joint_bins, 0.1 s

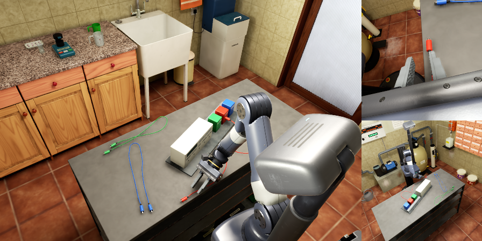R joints 6 48 109 -126 -66 -156, 346 141 906, -25 76 -60, 95 31 -1, 29. Torso joints 535. Base. Camera -198 501 1929, 65 -32 -69, -43 -90 2

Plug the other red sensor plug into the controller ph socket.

123 129 133 142 136 126 61 128 128 128 128
